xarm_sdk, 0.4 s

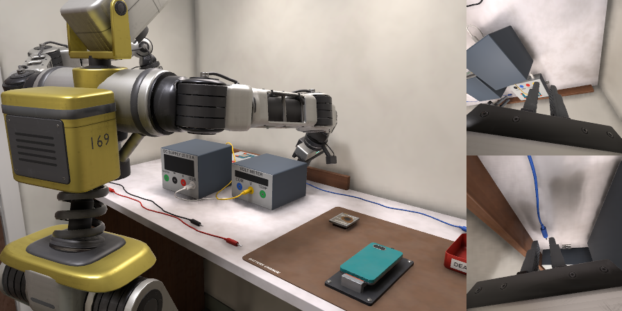R 658 -239 44, 32 41 -85, -92 36 -17, 20. L 553 205 242, 22 -27 -94, 78 62 1, 21. Base. Camera -564 -571 435, 87 41 -26, 43 -90 0
right.set_servo_cartesian([657.6, -238.6, 44.4, -168.7, 29.4, -105.8])
right.set_gripper_position(155)
left.set_servo_cartesian([552.6, 204.6, 242.0, 179.6, 20.4, 128.4])
left.set_gripper_position(159)
base.move(0.0, 0.0, 0.0)

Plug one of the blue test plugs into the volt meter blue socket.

right.set_servo_cartesian([657.8, -238.3, 17.9, -168.6, 29.5, -105.7])
left.set_servo_cartesian([552.8, 204.6, 241.9, 179.6, 20.4, 128.4])
